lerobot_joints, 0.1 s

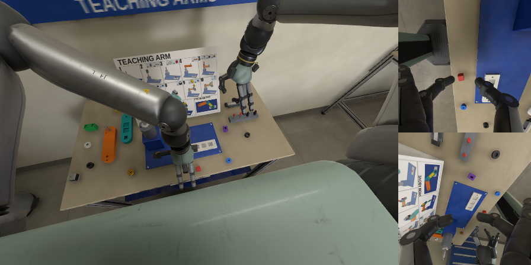R joints 121 48 -120 107 -69 28 -56, 505 -228 1060, -7 23 -97, -91 -42 -3, 40, tips 0 -30 129, 23 103 129, 0 28 131, -23 102 129. L joints 107 4 -116 127 -59 -1 24, 316 -4 931, -1 -3 -100, 100 -9 -1, 38, tips 0 29 145, 23 -101 131, 0 -27 146, -23 -101 130. Torso joints 776. Base. Camera 121 -17 1487, 49 -11 -86, -22 -98 0
{"right_j1.pos": 120.6, "right_j2.pos": 48.0, "right_j3.pos": -119.9, "right_j4.pos": 106.5, "right_j5.pos": -68.7, "right_j6.pos": 28.1, "right_j7.pos": -56.4, "right_grip.pos": 32, "right_thumb_x.pos": 0.0, "right_thumb_y.pos": -29.6, "right_thumb_z.pos": 128.8, "right_index_x.pos": 23.0, "right_index_y.pos": 102.6, "right_index_z.pos": 129.0, "right_middle_x.pos": 0.0, "right_middle_y.pos": 28.0, "right_middle_z.pos": 131.0, "right_ring_x.pos": -23.0, "right_ring_y.pos": 102.4, "right_ring_z.pos": 129.2, "left_j1.pos": 107.2, "left_j2.pos": 4.2, "left_j3.pos": -115.7, "left_j4.pos": 127.5, "left_j5.pos": -59.0, "left_j6.pos": -0.9, "left_j7.pos": 24.2, "left_grip.pos": 30, "left_thumb_x.pos": 0.0, "left_thumb_y.pos": 29.2, "left_thumb_z.pos": 144.9, "left_index_x.pos": 23.0, "left_index_y.pos": -100.6, "left_index_z.pos": 131.0, "left_middle_x.pos": 0.0, "left_middle_y.pos": -26.8, "left_middle_z.pos": 146.4, "left_ring_x.pos": -23.0, "left_ring_y.pos": -101.2, "left_ring_z.pos": 130.5, "t1.pos": 776.5, "forward.pos": 0.0, "left.pos": 0.0, "turn_left.pos": 0.0}

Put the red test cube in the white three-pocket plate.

{"right_j1.pos": 122.8, "right_j2.pos": 51.6, "right_j3.pos": -123.1, "right_j4.pos": 102.3, "right_j5.pos": -72.2, "right_j6.pos": 30.7, "right_j7.pos": -64.9, "right_grip.pos": 32, "right_thumb_x.pos": 0.0, "right_thumb_y.pos": -29.5, "right_thumb_z.pos": 128.9, "right_index_x.pos": 23.0, "right_index_y.pos": 103.3, "right_index_z.pos": 128.2, "right_middle_x.pos": 0.0, "right_middle_y.pos": 28.1, "right_middle_z.pos": 130.9, "right_ring_x.pos": -23.0, "right_ring_y.pos": 102.1, "right_ring_z.pos": 129.5, "left_j1.pos": 103.6, "left_j2.pos": -2.1, "left_j3.pos": -116.5, "left_j4.pos": 122.5, "left_j5.pos": -59.3, "left_j6.pos": -3.2, "left_j7.pos": 26.1, "left_grip.pos": 30, "left_thumb_x.pos": 0.0, "left_thumb_y.pos": 29.0, "left_thumb_z.pos": 144.8, "left_index_x.pos": 23.0, "left_index_y.pos": -102.9, "left_index_z.pos": 128.9, "left_middle_x.pos": 0.0, "left_middle_y.pos": -26.6, "left_middle_z.pos": 146.8, "left_ring_x.pos": -23.0, "left_ring_y.pos": -103.2, "left_ring_z.pos": 129.3, "t1.pos": 776.6, "forward.pos": 0.1, "left.pos": -0.1, "turn_left.pos": 0.0}
